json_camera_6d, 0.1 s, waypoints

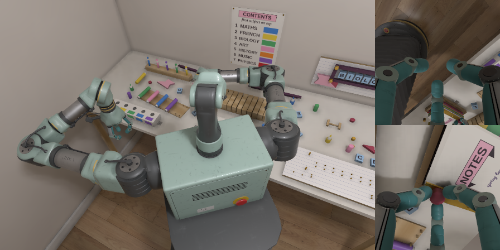R 95 -56 1236, 10 63 77, -57 67 -48, 18, tips 0 -17 146, 15 8 146, -15 8 146. L -280 30 1028, 11 63 77, -68 -52 52, 29, tips 0 23 147, 19 -11 147, -20 -11 147. Base. Camera 996, -10 -63 -77
{"right": {"position": [0.095, -0.056, 1.236], "rotation": [0.815, 0.390, -0.429, -0.571, 0.669, -0.476], "gripper": 0.018, "thumb": [0.000, -0.017, 0.146], "index": [0.015, 0.008, 0.146], "middle": [-0.015, 0.008, 0.146]}, "left": {"position": [-0.280, 0.030, 1.028], "rotation": [-0.724, 0.581, -0.372, -0.681, -0.515, 0.520], "gripper": 0.029, "thumb": [0.000, 0.023, 0.147], "index": [0.019, -0.011, 0.147], "middle": [-0.020, -0.011, 0.147]}, "base": [0.000, 0.000, 0.000]}

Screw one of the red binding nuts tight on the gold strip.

{"right": {"position": [0.095, -0.056, 1.235], "rotation": [0.463, 0.654, -0.599, -0.880, 0.417, -0.226], "gripper": 0.003, "thumb": [0.000, -0.013, 0.144], "index": [0.008, 0.006, 0.143], "middle": [-0.007, 0.003, 0.142]}, "left": {"position": [-0.280, 0.030, 1.028], "rotation": [-0.720, 0.589, -0.366, -0.683, -0.511, 0.522], "gripper": 0.030, "thumb": [0.000, 0.023, 0.147], "index": [0.020, -0.011, 0.147], "middle": [-0.020, -0.012, 0.147]}, "base": [0.000, 0.000, 0.000]}
